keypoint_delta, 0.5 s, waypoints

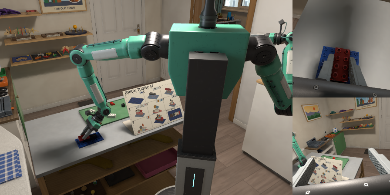R 620 306 1349, -86 7 50, 50 2 86, 110. L -402 853 1141, -62 69 -37, -52 0 86, 30. Base. Camera 1700, -1 46 89, 100 1 0

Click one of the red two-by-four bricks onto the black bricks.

R494498501501501500501500500 L499501501495500507506499489 B500500500
